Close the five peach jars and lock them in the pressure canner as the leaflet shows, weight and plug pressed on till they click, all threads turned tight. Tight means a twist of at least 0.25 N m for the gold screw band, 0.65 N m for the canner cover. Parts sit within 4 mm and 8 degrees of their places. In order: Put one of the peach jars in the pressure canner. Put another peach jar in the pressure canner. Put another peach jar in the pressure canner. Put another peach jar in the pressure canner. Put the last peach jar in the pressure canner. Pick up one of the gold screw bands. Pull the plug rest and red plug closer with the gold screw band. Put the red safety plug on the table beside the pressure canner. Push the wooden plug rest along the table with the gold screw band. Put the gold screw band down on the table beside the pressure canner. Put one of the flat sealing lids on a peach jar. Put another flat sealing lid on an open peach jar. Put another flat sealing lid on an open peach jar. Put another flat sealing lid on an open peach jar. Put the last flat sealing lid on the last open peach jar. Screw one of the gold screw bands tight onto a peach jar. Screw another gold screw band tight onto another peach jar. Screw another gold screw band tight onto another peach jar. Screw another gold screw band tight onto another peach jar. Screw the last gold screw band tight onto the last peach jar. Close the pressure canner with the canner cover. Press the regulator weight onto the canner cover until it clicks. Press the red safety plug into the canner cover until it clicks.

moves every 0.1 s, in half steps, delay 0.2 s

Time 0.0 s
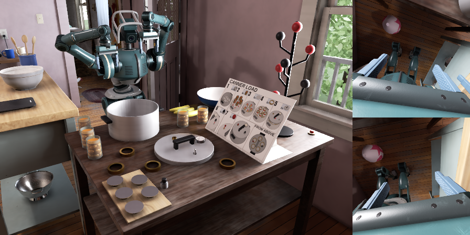C523 R395594672500600499420500440110e325560689 L457576702500600500420500440110e484538770

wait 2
R502500503502504496500
R508502507505508491500
R512502509510512487500e491506505
R517502512514518482500e486508508
R524500517519524475500e481512508
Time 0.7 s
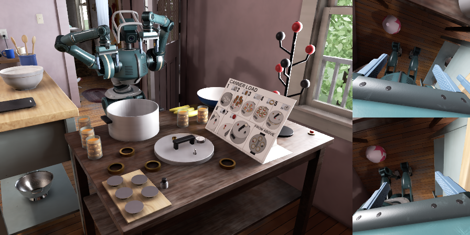C523 R396594673504600502418505443110e324561689 L457576702500600500420500440110e484538770

R529496523525530470500e477520506
R534490524531536468500e475522507
R540484525537540463500e473526508
R545472525545544460500e471532508
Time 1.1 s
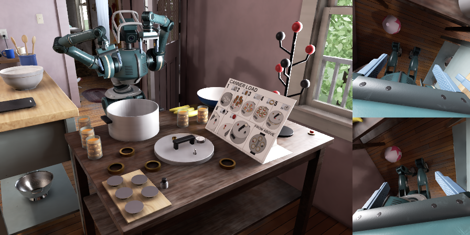C523 R401594676525596514412528462110e320563690 L457576702500600500420500440110e484538770

R549458523555548457500e469538506
R550444514565550456500e470542503
R546430507575552456500e471546502
R542418498585552456500e473550501
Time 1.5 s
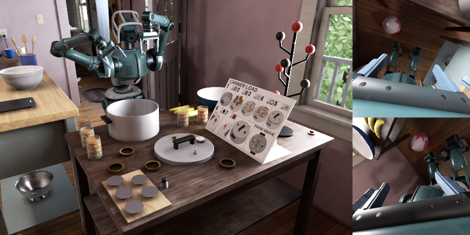C523 R411587681559574531420560508110e314570692 L457576702500600500420500440110e484538770

R535406483598548456500e475556497
R526400465609544457500e481558492
R515402445619538460500e486560488
R507410428628530463500e490560485
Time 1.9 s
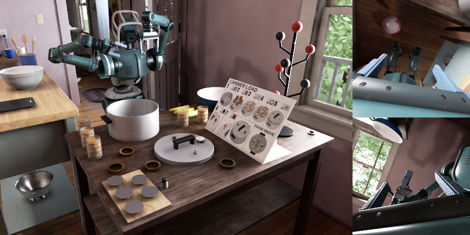C523 R419569680589525537455553572110e309580692 L457576702500600500420500440110e484538770

R501426410636522466500e497562480
R498450394645512470500e503560475
R502478386649504472500e511554471
R513510388654496476500e517548466
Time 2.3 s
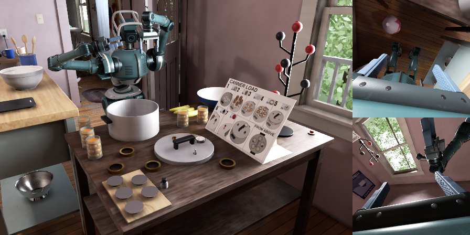C523 R420551663595473515478474594110e306592689 L457576702500600500420500440110e484538770

R530546395656490482500
R546580413655486487500
R559608433652486495500e535530460 Le500498500
R568624457645488503500e538520458
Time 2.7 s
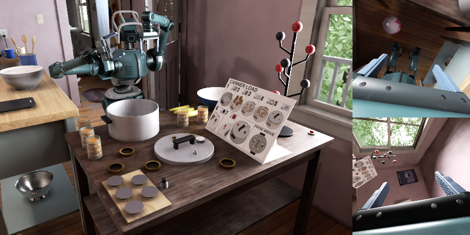C523 R424556641589461477464408517110e310603682 L457576702500600500420500440110e484539770

R570638473644494512500e543508458 Le501498502
R560640489624500522500e543500461 Le500502500
R540624499599506529500e541492465
R528616513588510535500e541484468 Le502498499
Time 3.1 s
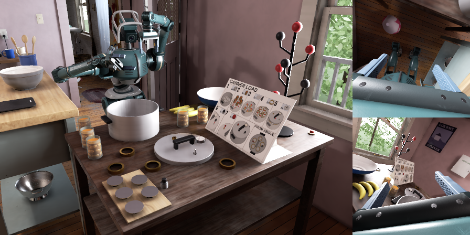C523 R438582632592499460468438428110e318608674 L457576702500600500420500440110e484538770

R516608523579514539500e539476472 Le502502499
R503598533569516542500e540470476
R490588539561518546500e537468479
R477578541554520546500e535466483
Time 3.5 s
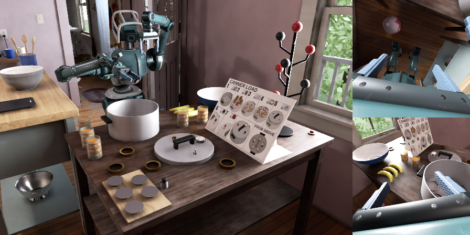C523 R443606635583545467470486405110e326605667 L457576702500600500420500440110e484538770

R465566540548522549500e530462487
R457552539543522548500e528458491
R450538537534522547500e523458494
R448528534527522545500e520462497
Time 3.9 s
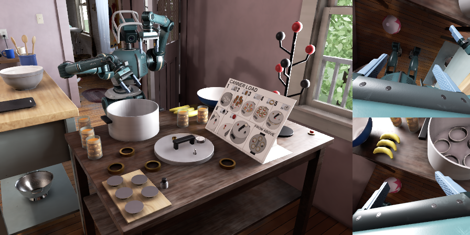C523 R438621644558579481456511411110e333598663 L457576702500600500420500440110e484539770

R447518529522522541500e520462500
R446510525520520538500e517466502
R450504521514518534500e512468503
R455500517512516531500e512472503
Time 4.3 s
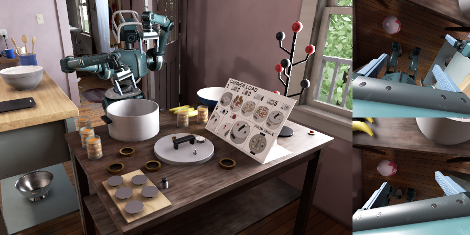C523 R427627651528596492438512422110e338589662 L457576702500600500420500440110e484538770

R460496514508516527500e508476504
R467496510506512521500e508480504
R476496509505508516500e505484503
R484496505503506510500
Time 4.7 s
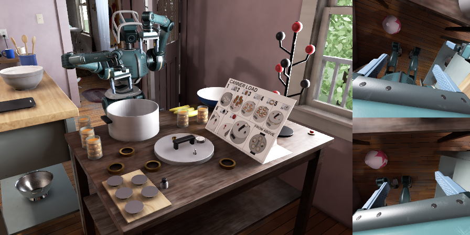C523 R418627655507600498428504431110e340583663 L457576702500600500420500440110e484539770

R492496503502504506500
hold
R500500500
hold
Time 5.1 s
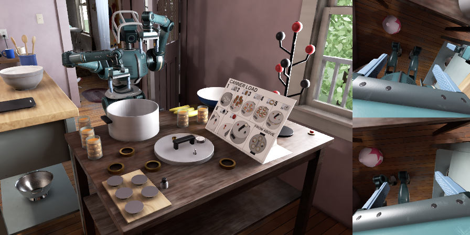C523 R415626656500600500425500434110e341581664 L457576702500600500420500440110e484539770

hold
B502499499
B509495494
B521488487
R500504497500500500500 B534480479
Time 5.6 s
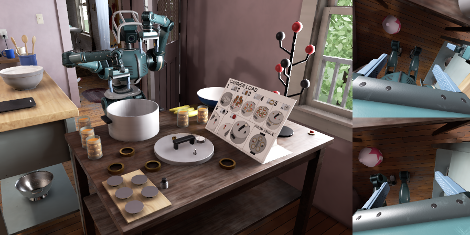C523 R415626655500600500425500434110e341581664 L457576702500600500420500440110e484539769

B544474473
B549470469
R499500498 B551470468
B548471469
